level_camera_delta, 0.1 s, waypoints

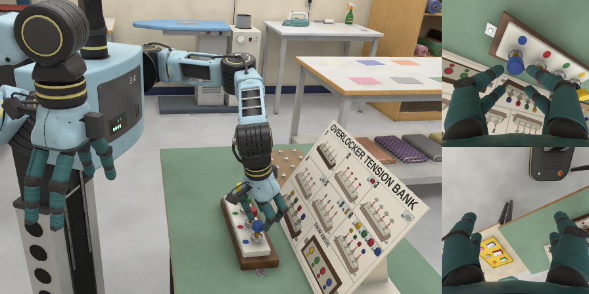R -191 312 481, 0 100 0, 28 0 96, 112, tips 19 -66 131, 19 66 131, -19 66 131, -19 -66 131. L 127 551 774, 20 97 16, -62 0 78, 32, tips 19 24 131, 19 -24 131, -19 -24 131, -19 23 131. Base. Camera 660, 2 44 90, 100 -5 0

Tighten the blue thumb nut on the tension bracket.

R500500501 L490498506500424499501t500500500i500499500m500500500r500500500 B500500500
